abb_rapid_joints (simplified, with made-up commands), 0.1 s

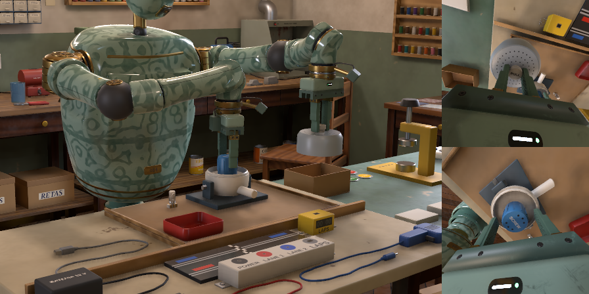R joints 94 9 -79 90 -140 124 148, 478 9 118, 0 0 -100, 93 -37 1, 75. L joints 108 12 -80 42 133 -129 77, 652 160 214, 0 0 -100, 1 -100 0, 25. Torso joints 268. Base. Camera 1870 -1165 533, -75 62 -21, 64 77 1
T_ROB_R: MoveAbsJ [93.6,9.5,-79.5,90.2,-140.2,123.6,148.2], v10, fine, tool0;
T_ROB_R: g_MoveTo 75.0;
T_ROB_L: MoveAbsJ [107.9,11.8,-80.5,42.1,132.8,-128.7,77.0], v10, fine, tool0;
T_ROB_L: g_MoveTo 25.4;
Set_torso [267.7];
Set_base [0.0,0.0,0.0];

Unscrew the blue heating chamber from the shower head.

T_ROB_R: MoveAbsJ [92.6,9.6,-79.8,90.2,-140.7,122.8,148.4], v80, fine, tool0;
T_ROB_R: g_MoveTo 35.0;
T_ROB_L: g_MoveTo 0.3;
Set_base [-0.1,-0.1,0.0];
